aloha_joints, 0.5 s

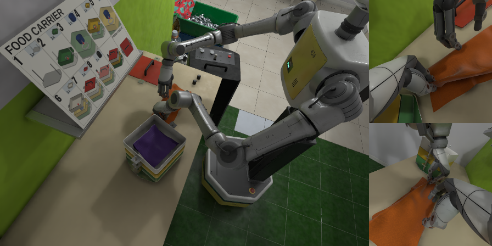R joints 42 31 -42 80 82 -68 -40, 639 -109 885, -16 7 -98, 23 97 3, 56, tips 13 15 134, 25 86 135, 7 87 135, -11 87 131. L joints 42 26 -63 88 26 -66 51, 645 50 854, -14 5 -99, -94 31 14, 0, tips 17 -41 135, 25 -54 136, 5 -52 136, -11 -51 132. Torso joints 861. Base. Camera 612 706 1817, -7 -55 -83, -99 -8 14
[0.728, 0.447, -1.102, 1.542, 0.454, -1.147, 0.893, 0.00, 0.017, -0.041, 0.135, 0.025, -0.054, 0.136, 0.005, -0.052, 0.136, -0.011, -0.051, 0.132, 0.726, 0.541, -0.734, 1.389, 1.426, -1.180, -0.691, 0.54, 0.013, 0.015, 0.134, 0.025, 0.086, 0.135, 0.007, 0.087, 0.135, -0.011, 0.087, 0.131, 0.861, 0.000, 0.000, 0.000]

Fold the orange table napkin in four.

[0.816, 0.430, -1.103, 1.489, 0.641, -1.248, 0.838, 0.00, 0.020, -0.062, 0.127, 0.022, -0.042, 0.131, 0.005, -0.046, 0.133, -0.011, -0.051, 0.132, 0.725, 0.541, -0.734, 1.388, 1.426, -1.179, -0.692, 0.54, 0.012, 0.015, 0.134, 0.025, 0.086, 0.135, 0.007, 0.087, 0.135, -0.011, 0.088, 0.131, 0.861, 0.000, 0.000, 0.000]
